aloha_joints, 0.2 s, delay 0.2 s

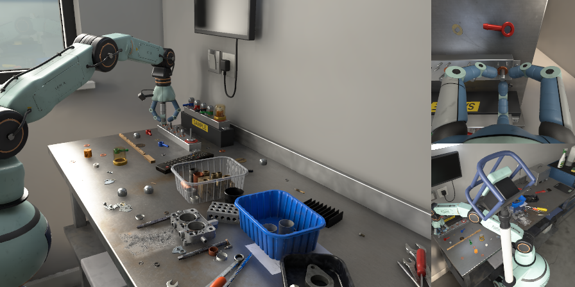R joints -31 54 43 -5 74 -27, 565 352 38, 1 1 -100, 51 86 1, 23, tips 0 -20 132, 17 10 132, -17 10 133. Torso joints 237. Base. Camera -55 -1033 488, 49 80 -34, 85 -52 1
[-0.548, 0.937, 0.757, -0.087, 1.294, -0.476, 0.16, 0.000, -0.020, 0.132, 0.017, 0.010, 0.132, -0.017, 0.010, 0.133, 0.237, 0.000, 0.000, 0.000]

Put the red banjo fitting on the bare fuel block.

[-0.595, 0.800, 0.928, -0.096, 1.264, -0.424, 0.16, 0.000, -0.020, 0.132, 0.016, 0.009, 0.132, -0.016, 0.009, 0.133, 0.237, 0.000, 0.000, 0.000]
